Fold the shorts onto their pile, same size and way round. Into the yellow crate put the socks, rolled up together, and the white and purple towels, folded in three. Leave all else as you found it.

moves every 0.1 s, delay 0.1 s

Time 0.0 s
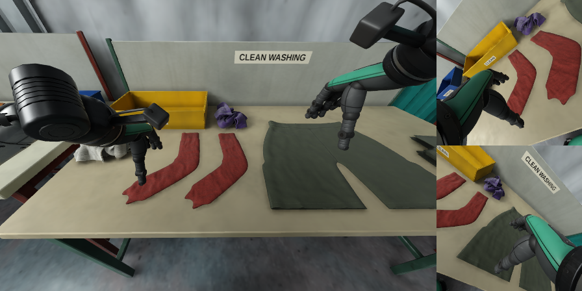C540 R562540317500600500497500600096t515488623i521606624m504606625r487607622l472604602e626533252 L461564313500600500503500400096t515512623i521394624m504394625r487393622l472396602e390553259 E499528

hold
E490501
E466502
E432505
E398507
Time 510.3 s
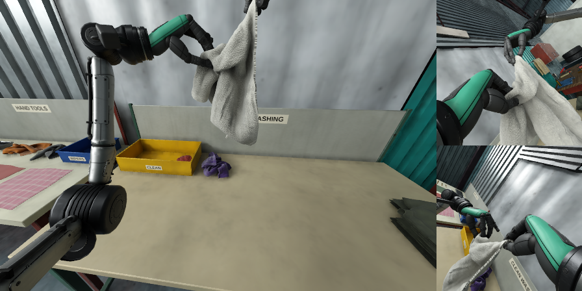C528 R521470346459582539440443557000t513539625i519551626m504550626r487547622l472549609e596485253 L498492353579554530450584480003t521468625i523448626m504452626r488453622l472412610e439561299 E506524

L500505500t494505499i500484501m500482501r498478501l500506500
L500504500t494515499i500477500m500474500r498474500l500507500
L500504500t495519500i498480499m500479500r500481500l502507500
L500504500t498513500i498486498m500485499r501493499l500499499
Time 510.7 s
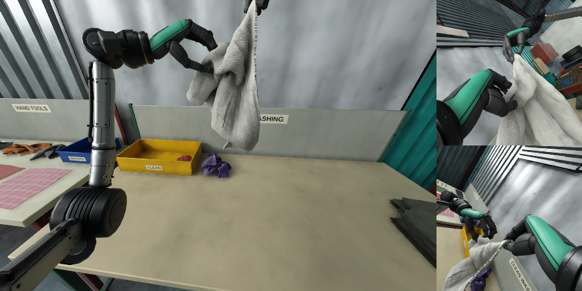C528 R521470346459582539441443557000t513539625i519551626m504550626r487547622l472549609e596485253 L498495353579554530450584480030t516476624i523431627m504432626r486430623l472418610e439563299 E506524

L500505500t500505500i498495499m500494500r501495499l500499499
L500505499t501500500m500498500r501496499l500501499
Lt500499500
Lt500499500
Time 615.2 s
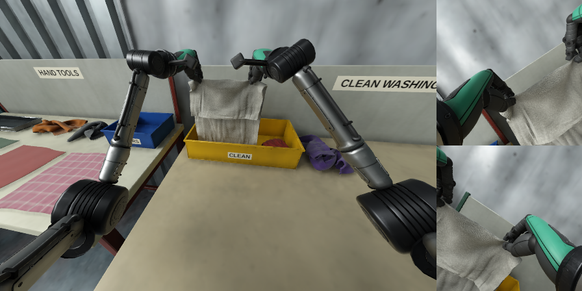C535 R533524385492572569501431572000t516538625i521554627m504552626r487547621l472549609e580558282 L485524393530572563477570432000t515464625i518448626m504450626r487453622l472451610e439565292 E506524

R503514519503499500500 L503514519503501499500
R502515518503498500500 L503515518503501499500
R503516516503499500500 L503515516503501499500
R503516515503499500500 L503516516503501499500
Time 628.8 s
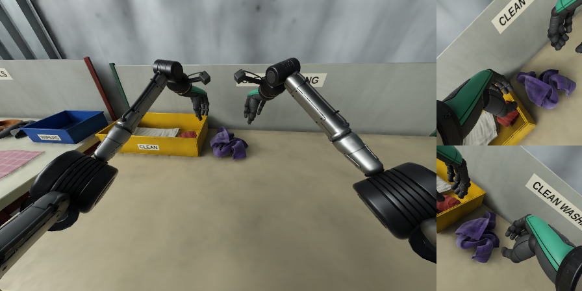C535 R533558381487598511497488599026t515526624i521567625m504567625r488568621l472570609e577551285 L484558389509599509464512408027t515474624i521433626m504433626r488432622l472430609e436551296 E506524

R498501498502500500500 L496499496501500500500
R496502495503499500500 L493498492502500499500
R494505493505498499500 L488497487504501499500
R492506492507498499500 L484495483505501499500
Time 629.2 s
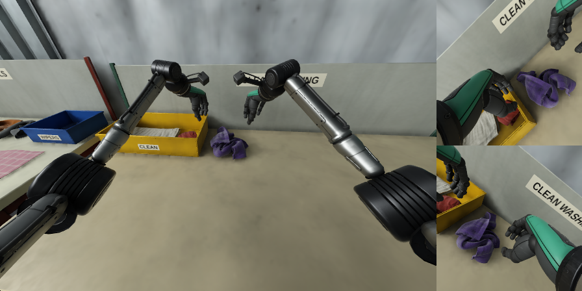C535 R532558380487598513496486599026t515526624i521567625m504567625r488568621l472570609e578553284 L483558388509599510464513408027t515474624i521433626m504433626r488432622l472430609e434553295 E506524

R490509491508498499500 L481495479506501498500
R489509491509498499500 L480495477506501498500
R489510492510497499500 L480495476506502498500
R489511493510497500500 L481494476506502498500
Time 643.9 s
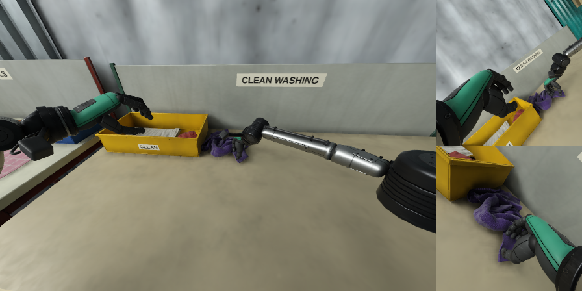C535 R523599379494599510486490599032t515523624i521570625m504570625r488571621l472572609e583544284 L451541339545570556456572446027t515474624i521433626m504433626r488432622l472430609e394582243 E506524

hold
hold
R500500498499502500500t500498500i500503500m501503501r500503500l500502500
R500497497499503500500
R500495496499505500500m501503501l500502500e501493500
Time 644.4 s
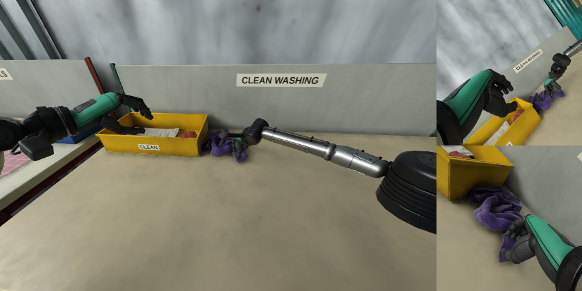C535 R523600379494599510487489599033t515523624i521571625m504571625r488571621l472573609e583544284 L451541339545570556456572446027t515474624i521433626m504433626r488432622l472430609e394582243 E506524

R500495495500506500500m500502501
R500496493500507500500
R502499491499508500500r500499500
R503499490499508499500i500499500m500499499
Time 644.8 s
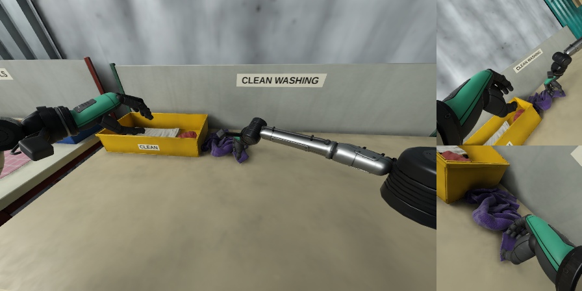C535 R523598377495599510495490599037t514522624i521573625m504574626r488573621l472575609e583542284 L451541339546570556456572446027t515474624i521433626m504433626r488432622l472430609e394582243 E506524

R504500490499508499500
R503500491500508499500m500499499
R503500492500509499500
R502499493500508499500
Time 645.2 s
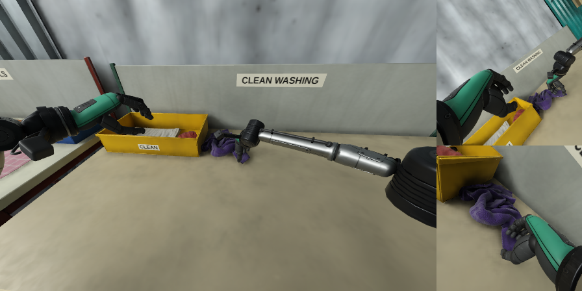C535 R525598373497599510507490599036t514521624i521572625m504573625r488573621l472575609e585542284 L451541339546570556456572446027t515474624i521433626m504433626r488432622l472430609e394582243 E506524

R501500496499507500500
R500505498499504500500
R500510499
R500512499
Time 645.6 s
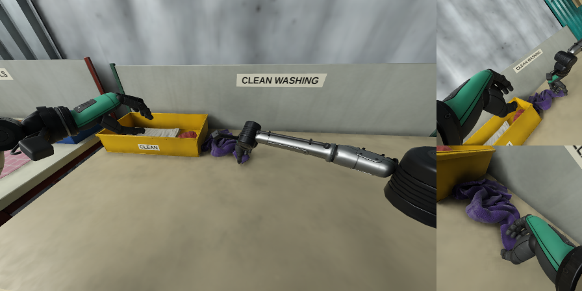C535 R525599371498600509516491598036t514521624i521572625m504573625r488573621l472575609e584542284 L451541339546570556456572446027t515474624i521433626m504433626r488432622l472430609e394582243 E506524

R500510500
R500506500
Rt501500500
hold
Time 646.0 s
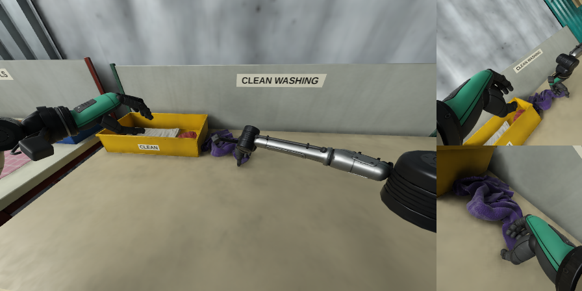C535 R525602371498600509516491598036t514521624i521572625m504573625r488573621l472575609e584544284 L451541339545570556456572446027t515474624i521433626m504433626r488432622l472430609e394582243 E506524

Rm499499501
hold
R501502500t501500501
R501499500
R501497500500501500500t502499501e500495501
R502495499500502500500
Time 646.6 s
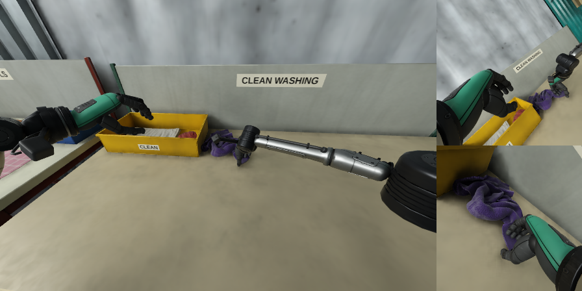C535 R525602371498600509516491598035t515522624i521572625m504572626r488573621l472575609e584544284 L451541339546570556456572446027t515474624i521433626m504433626r488432622l472430609e394582243 E506524

R503495498500503500500t500499500
R505497496500503500500t499500499
R507498496500504500500
R507499497500504500500 L501500500
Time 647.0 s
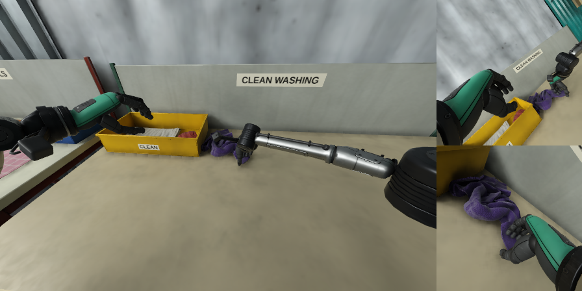C535 R526600370498600509520491598036t516521625i521572625m503572626r488573621l472575609e585542284 L451541339546570556456572446027t515474624i521433626m504433626r488432622l472430609e394582243 E506524

R504502499
R502505499
R501506499
R501506500
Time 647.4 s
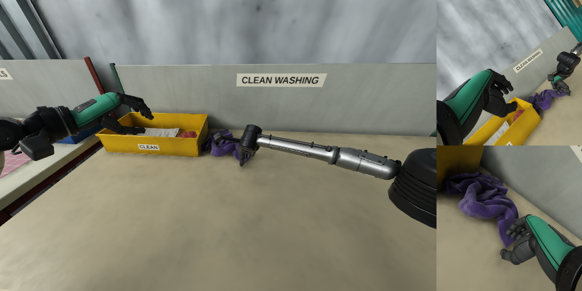C535 R528601370499600509523491597036t515521624i521572625m503572626r488573621l472575609e586543283 L451541339546570556456572446027t515474624i521433626m504433626r488432622l472430609e394582243 E506524

Rm501500499
Rm501501499
hold
Rt500501501m500501500
R500503500501500499500i500498500m500498500r500498500l500497500
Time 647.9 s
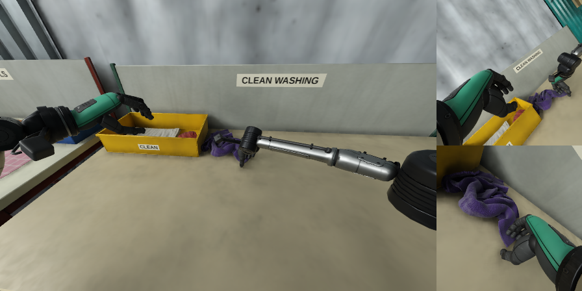C535 R528602370499600509523491597036t515521624i521572625m504572625r488573621l472575609e586543284 L451541339545570556456572446027t515474624i521433626m504433626r488432622l472430609e394582243 E506524

R500503500504501498500t500504500i500496500m500496500r500495500l500495500
R501504500507501498500t500505500i500496500m500496501l500495500
R501505502508500498500t500506500i500495500m500496501r500495500l500495500
R502505504508500498500i500495500m500496500r500495500l500495500 L500500501
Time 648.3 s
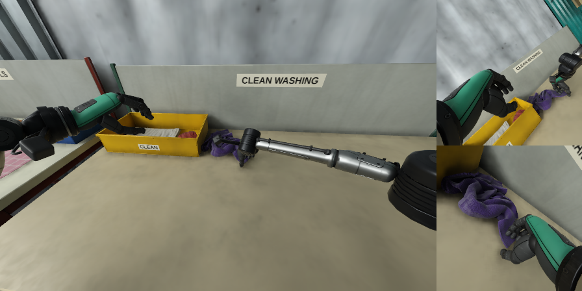C535 R528602370500599514524486596032t515522624i521569625m504569625r488569621l472570609e586543284 L451541339546570556456572446027t515474624i521433626m504433626r488432622l472430609e395582243 E506524

R502506504508500498500t500505500i500495500m500495500l501495500
R502506505508500498500t500505500i500495500m500495500r500495500l501495500
R502507504507500498500t500504500i500495500m500495500r500495500l500495500
R502507505507500498500t500504500i500495500m500495500l500495500e499502500
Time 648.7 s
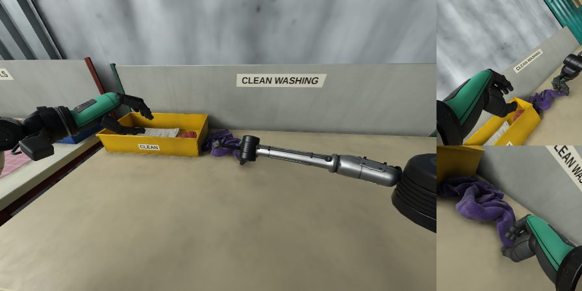C535 R529601372502597525523476594020t515529624i521563625m504564625r488563621l473564609e587545283 L451541339546570556456572446027t515474624i521433626m504433626r488432622l472430609e395582243 E506524

R502507504506500498500t499503500i500495500m500495500r500495500l500495500
R501506504506500498500i500495500m500495500r500495500l500495500
R501506503t499501501i500495500m500495500r500495500l500495500
R501506502502500499500t499500501i500495500m500495500r500495500l500495500
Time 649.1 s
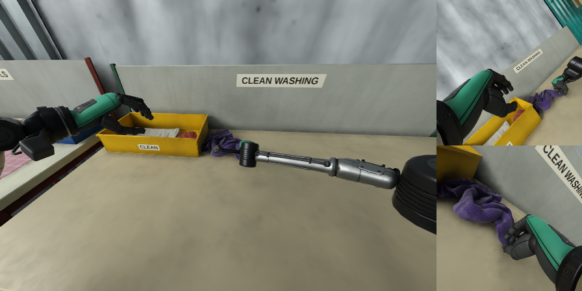C535 R529602373504594533522467592006t516536623i521557625m504558626r488557622l472558609e587545283 L451541339546570556456572446027t515474624i521433626m504433626r488432622l472430609e395582243 E506524

R501505501501500499500t499500501i500494500m500495500r500495500l500495500
Rt499501501i500494499m500494499r500495500l500495500
Rt499501501i500494498m500494499r500495500l500496500
Rt499502501m500493499r500496500
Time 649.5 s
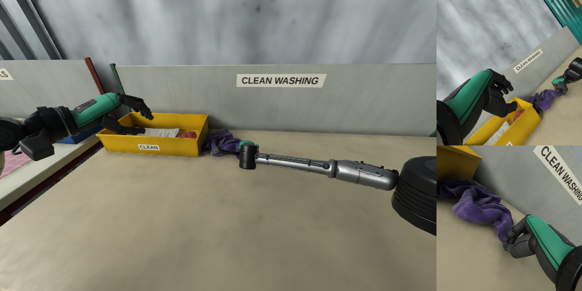C535 R529602374505593535522465591000t516539624i521551626m504553626r487551622l472552609e587545283 L451541339546570556456572446027t515474624i521433626m504433626r488432622l472430609e395582243 E506524

Rt499503500
Rt499505500m500497498
R501506501t499506499m500498498
hold
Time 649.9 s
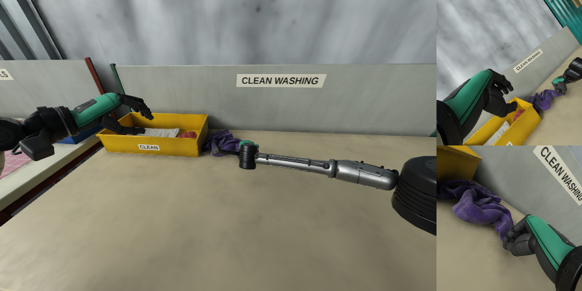C535 R529602374505593535522465591000t516540625i521550625m504551627r487547622l472549609e587545283 L451541339546570556456572446027t515474624i521433626m504433626r488432622l472430609e395582243 E506524

Rt499506499
Ri500499500
R501504501499500500500t500504499
R501502500497500500500t500510496i499493498m501493497
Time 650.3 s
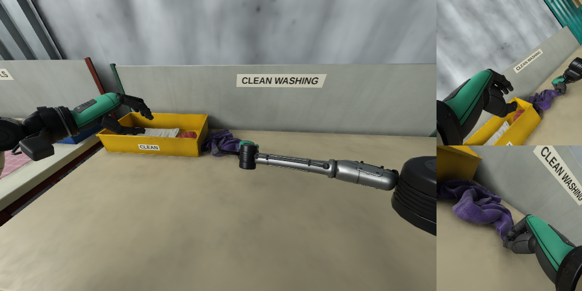C535 R529602374505593535522465591000t515542625i522553626m503553627r487547622l472549609e587545283 L451541339546570556456572446027t515474624i521433626m504433626r488432622l472430609e395582243 E506524

R501497500495500501500t501517493i498488496m501491496
R501492500494500501500t502521490i498487494m501490495
R500488500493500502500t502521491
R500486499493500502500t502520491
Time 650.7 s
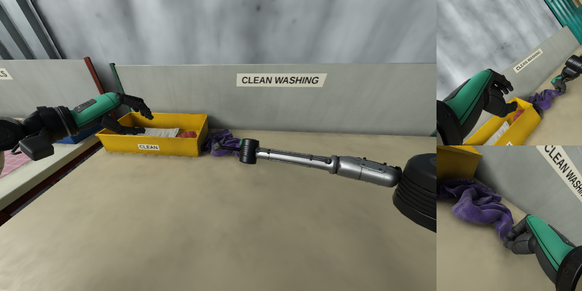C535 R529600373504596529522471593000t515544624i521552626m504552627r487547622l472549609e587544282 L451541339546570555456572446027t515474624i521433626m504433626r488432622l472430609e394582243 E506524

R500488499494500502500i499487495
R500491499495500501500
R500495499
hold
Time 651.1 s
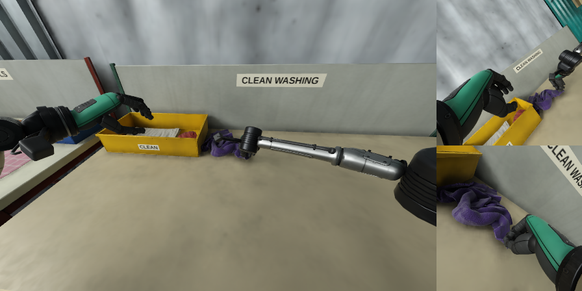C535 R529596372502598521523479595000t515545624i520553626m504551627r487547622l472549609e587542283 L451541339545570556456572446027t515474624i521433626m504433626r488432622l472430609e394582243 E506524

R500499500
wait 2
R500498499
R500495497
R500491496
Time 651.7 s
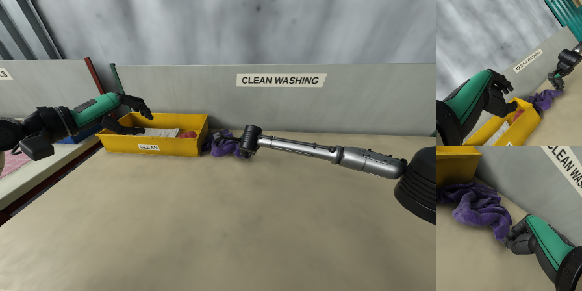C535 R529596372502598521523480595000t515545624i520553626m504551627r487547622l472549609e587541283 L451541339545570556456572446027t515474624i521433626m504433626r488432622l472430609e394582243 E506524

R499487494e504491499
R499484493501500500500
R500482492
R500481491502500499500
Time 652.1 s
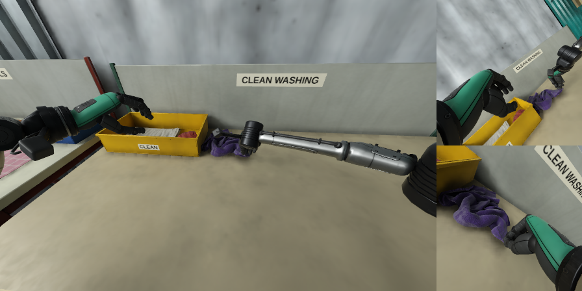C535 R529591370502598521523479595000t515545624i520553626m504551627r487547622l472549609e589538282 L451541339546570555456572446027t515474624i521433626m504433626r488432622l472430609e394582243 E506524

R499480491
R499481492
R499483493501500500500
R499486494
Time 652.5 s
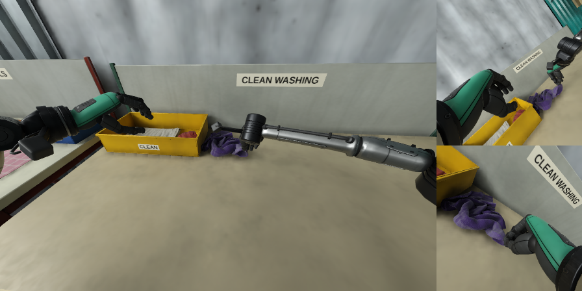C535 R529583367502597523523477595000t515545624i520553626m504551627r487547622l472549609e591535281 L451541339546570556456572446027t515474624i521433626m504433626r488432622l472430609e394582243 E506524

R500489495501500500500
R501493497
hold
hold
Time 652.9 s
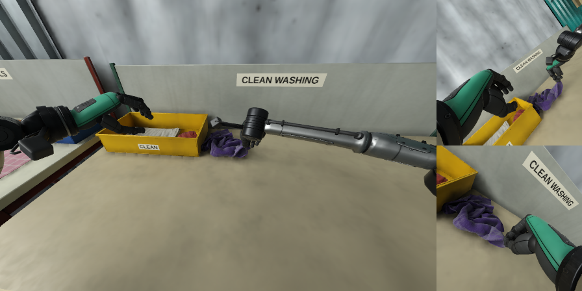C535 R529578365502597525523475594000t515545624i520553626m504551627r487547622l472549609e592534281 L451541339546570556456572446027t515474624i521433626m504433626r488432622l472430609e394582243 E506524

hold
R499497499
R498493498500499499500e501493499
R497488496501498499500
R497484496501497499500
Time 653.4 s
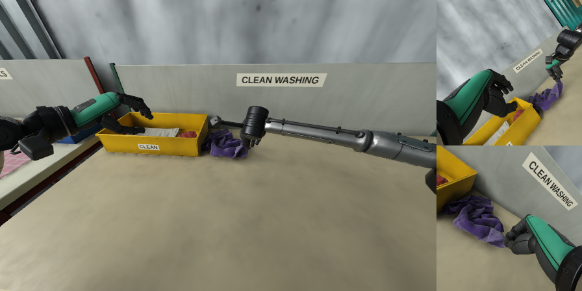C535 R528577364503597525522475594000t515545624i520553626m504551627r487547622l472549609e592533281 L451541339546570555456572446027t515474624i521433626m504433626r488432622l472430609e394582243 E506524

R497481495501496499500
R496480495501496499500
R496479495501496500500
R496479495501496500500
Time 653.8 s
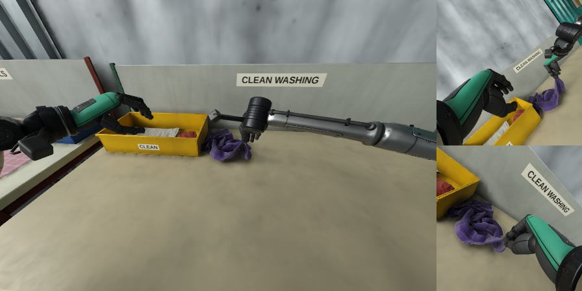C535 R527570363503596526517474595000t515545624i520553626m504551627r487547622l472549609e593530280 L451541339546570556456572446027t515474624i521433626m504433626r488432622l472430609e394582243 E506524

R497479494501496499500
R496479494501496499500e504489496
R496479494501496499500e502488497
R496480493501495499500
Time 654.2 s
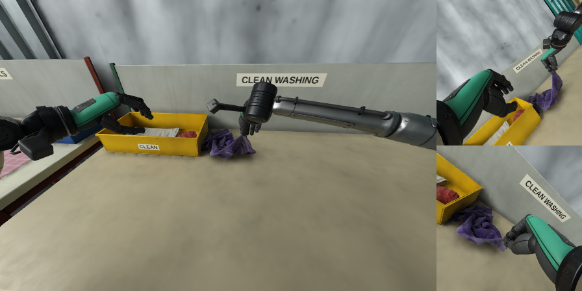C535 R525561361502596528511472595000t515545624i520553626m504551627r487547622l472549609e595526279 L451541339546570556456572446027t515474624i521433626m504433626r488432622l472430609e394582243 E506524

R497480493501495499500
R497479494501496500500
R497479494501496500500
R497480493501495500500t501506498i500492497m500501499r500502500
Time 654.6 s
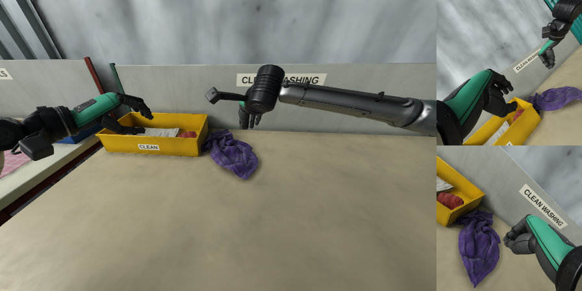C535 R524553358501596530505470595000t515546623i520553626m504547625r487547622l472549609e596523277 L451541339546570555456572446027t515474624i521433626m504433626r488432622l472430609e394582243 E506524

R497480492502494500500r500504500l500504500
R497479493502494500500t501507498
R497480493502494500500t501510496i499490496m500498499e504491495
R497480492502494501500t500504498i500494498m500500501
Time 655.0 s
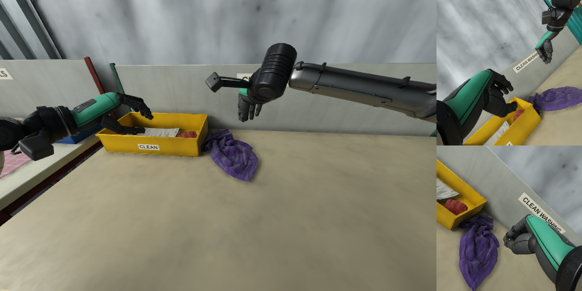C535 R522545355499595532498468595000t515545624i521553626m504549624r487550622l472552609e598521276 L451541339546570556456572446027t515474624i521433626m504433626r488432622l472430609e394582243 E506524

R498480492502494501500t500500499i500496499m500501501
R498480492502494501500
R498480492502494500500
R497480491502494500500
